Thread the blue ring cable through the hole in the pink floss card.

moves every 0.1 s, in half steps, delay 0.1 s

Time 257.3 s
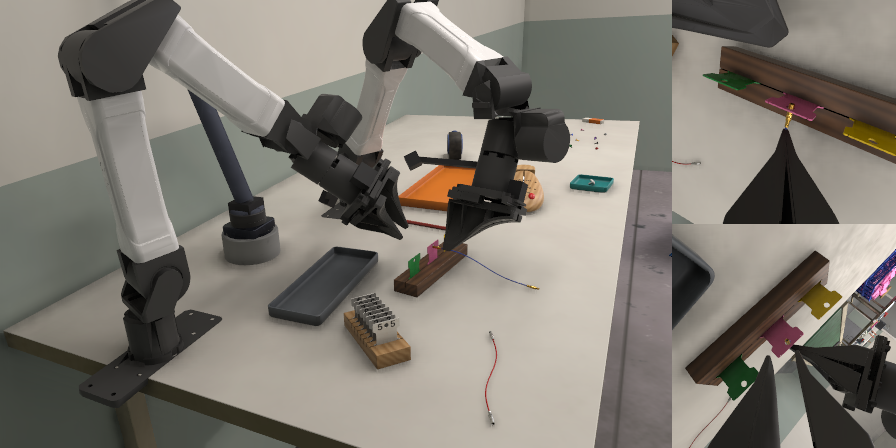C521 R522584458581558489551440562018 L535591449475592470557539572000

R543504515 L486486510
R539500516 L487488508
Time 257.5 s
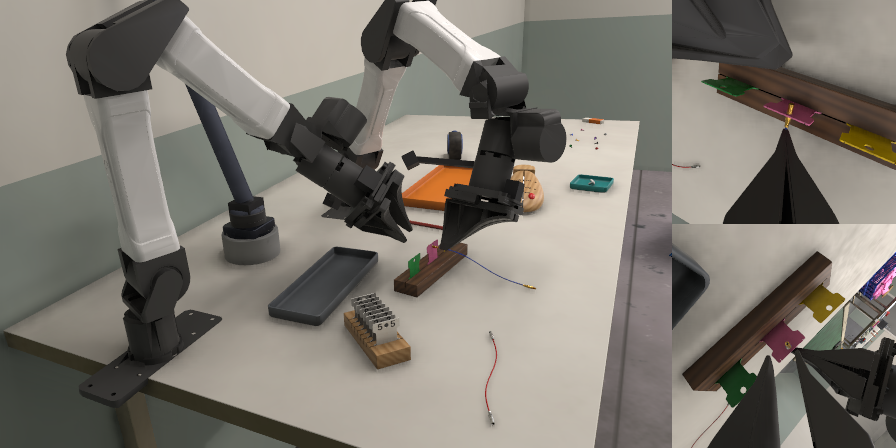C521 R523585458580558488552441562018 L534591450475592470557539572000

R531496515
L496490501
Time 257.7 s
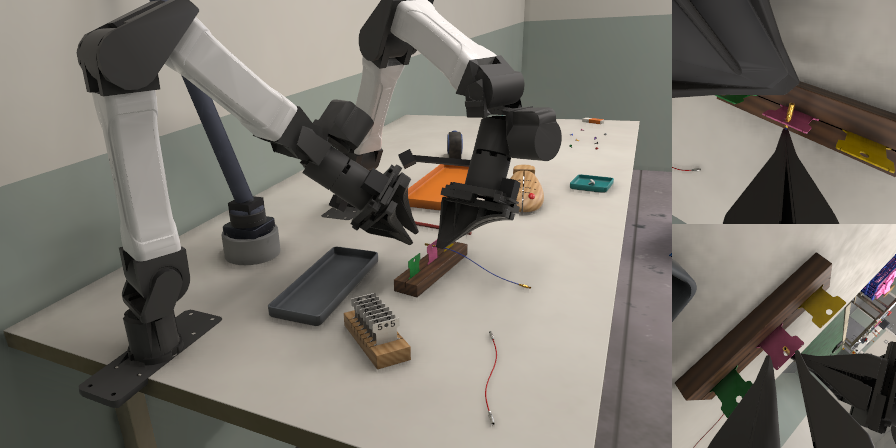C521 R526586458580559489552440561018 L533591451475592470557539572000

L498490498
hold
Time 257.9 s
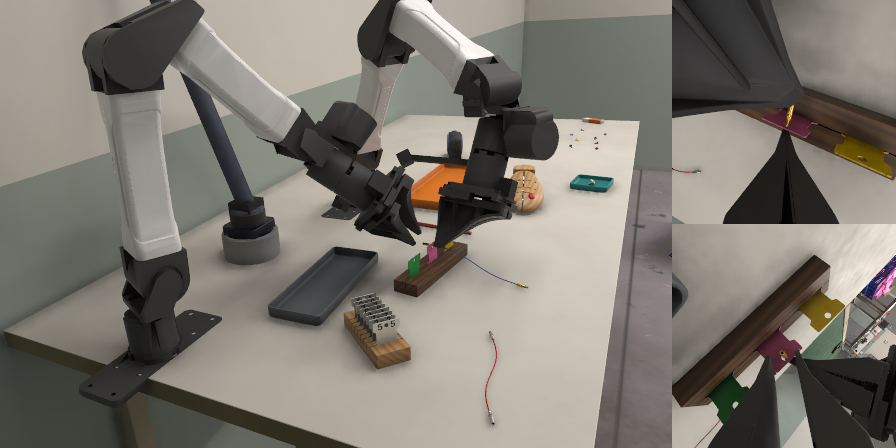C521 R527587458580558489552440561018 L532591452475592470557539572000

hold
hold
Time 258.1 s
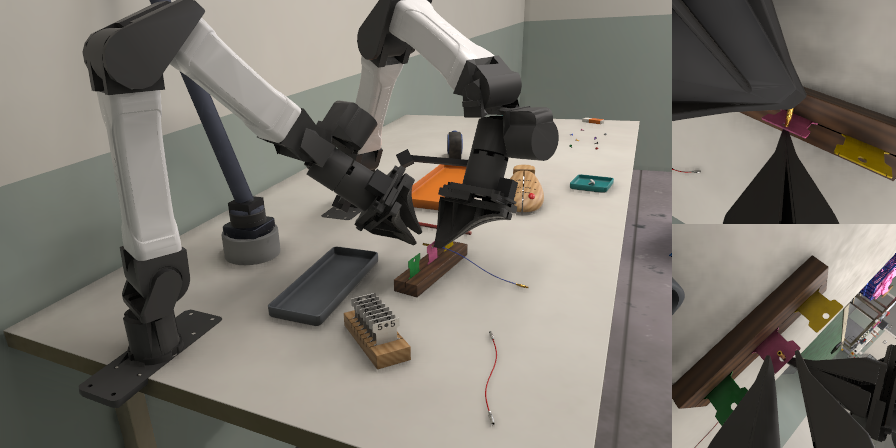C521 R527586458581558489552440561018 L532591452475592470557539572000

hold
hold
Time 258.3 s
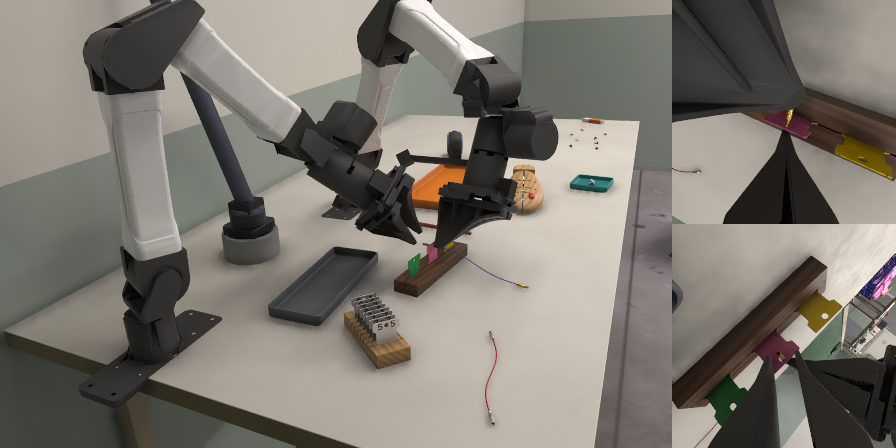C521 R527586459581558489551440561018 L532591452476592470557539572000

R512506502502498500497
R512518498500498500500
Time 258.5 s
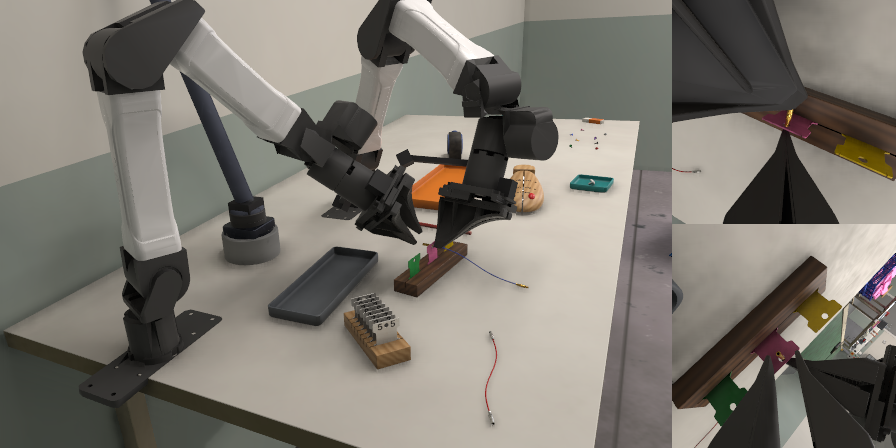C521 R527586459581558489551440561018 L532591452476592470557539572000

R520518499502498498500
R527512502
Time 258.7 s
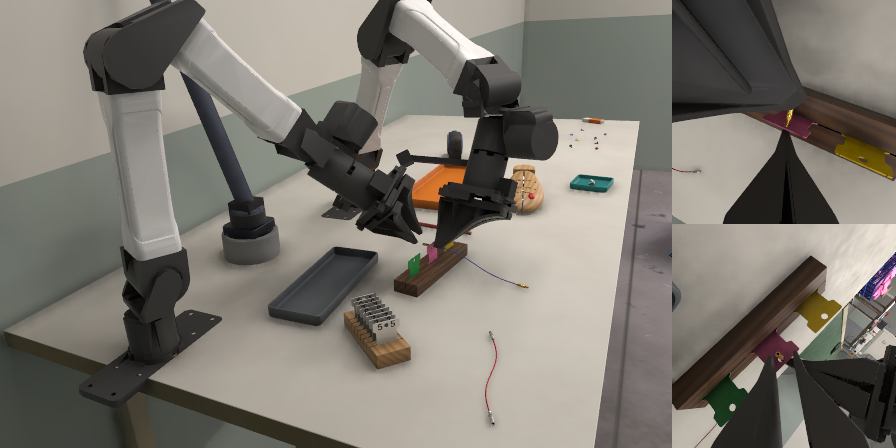C521 R528587458581558490551439561015 L532591452476592470557539572000

R527510504504498497500
R525506504
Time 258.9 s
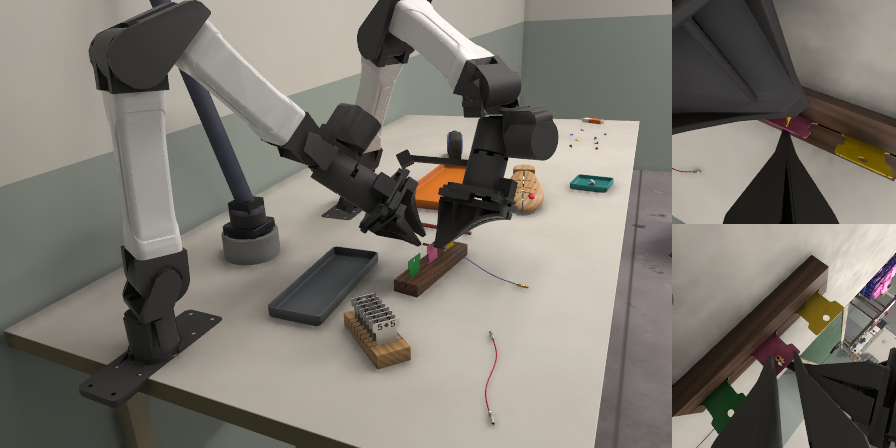C521 R529588458581558490551439561015 L532591452476592470557539572000

R523502506
hold
